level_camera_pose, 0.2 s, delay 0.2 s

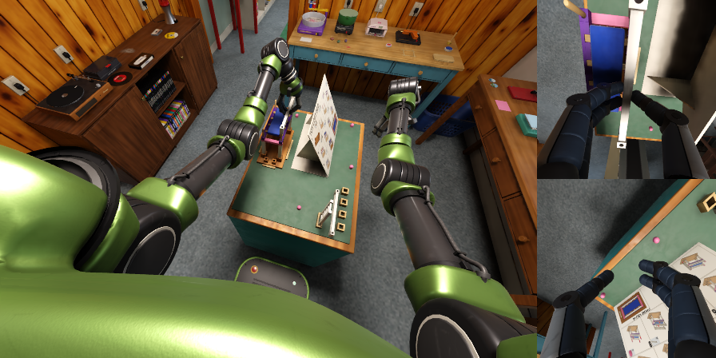R 502 621 590, 1 100 -2, -84 0 -54, 34, tips 0 -26 146, 12 25 147, -12 25 147. L 85 573 665, -2 100 1, 96 3 -29, 7, tips 0 13 145, 12 -11 146, -12 -11 146. Base. Camera 835, 0 87 49, 100 0 0
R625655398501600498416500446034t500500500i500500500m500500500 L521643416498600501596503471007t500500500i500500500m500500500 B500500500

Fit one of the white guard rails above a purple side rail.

L521645417498600502596503471000t500491497i500507497m500507497
